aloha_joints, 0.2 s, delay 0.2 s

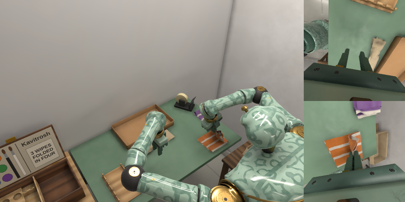R joints 107 26 -92 105 140 -138 -50, 492 -151 84, 0 -35 -94, 0 -94 35, 3. L joints 117 45 -94 102 136 -112 5, 530 213 132, 0 -1 -100, 100 1 0, 32. Torso joints 199. Base. Camera -110 647 1087, 65 -42 -64, -57 -82 -4
[2.041, 0.783, -1.644, 1.783, 2.377, -1.958, 0.081, 0.29, 1.876, 0.461, -1.613, 1.829, 2.450, -2.415, -0.868, 0.02, 0.199, 0.000, 0.000, 0.000]

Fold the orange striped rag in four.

[2.043, 0.783, -1.644, 1.783, 2.378, -1.959, 0.082, 0.29, 1.965, 0.238, -1.838, 1.691, 2.499, -2.402, -0.815, 0.00, 0.198, 0.000, 0.000, 0.000]
